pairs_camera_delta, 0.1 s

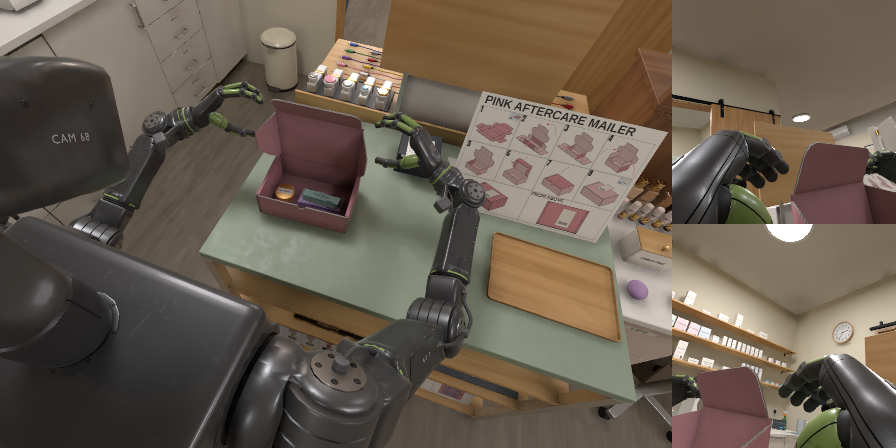R 102 -184 737, -87 -21 45, -3 -88 -47, 66, tips 15 6 125, 21 87 126, 4 87 125, -12 87 122, -28 89 109. L -192 -252 764, 93 23 28, -35 79 50, 65, tips 15 -7 124, 21 -86 125, 4 -87 125, -12 -87 122, -27 -89 109. Base. Camera 1580, 5 -55 -83

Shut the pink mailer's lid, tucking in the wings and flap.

R: position x=-22 y=-5 z=+10 rotation rx=-0.1 ry=+0.2 rz=+0.4 grip=-1 thumb thumb_x=+0 thumb_y=+0 thumb_z=+0 index index_x=+0 index_y=+0 index_z=+0 middle middle_x=+0 middle_y=+0 middle_z=+0 ring ring_x=+0 ring_y=+0 ring_z=+0 little little_x=+0 little_y=+0 little_z=+0 | L: position x=+23 y=+3 z=+6 rotation rx=+0.2 ry=+0.6 rz=+0.2 grip=-1 index index_x=+0 index_y=+0 index_z=+0 middle middle_x=+0 middle_y=+0 middle_z=+0 ring ring_x=+0 ring_y=+0 ring_z=+0 little little_x=+0 little_y=+0 little_z=+0 | base forward=+0 left=+0 turn_left=+0.0
